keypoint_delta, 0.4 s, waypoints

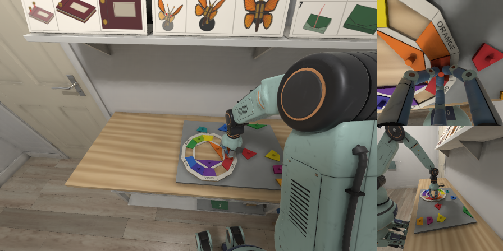R 212 610 384, 8 100 -1, 81 -8 -58, 7, tips 0 -11 146, 12 7 146, -9 5 146. Base. Camera 660, 0 72 69, 100 0 0

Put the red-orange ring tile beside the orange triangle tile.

R509503499491500498479503506t500509495i485493491m514493492 B500500500
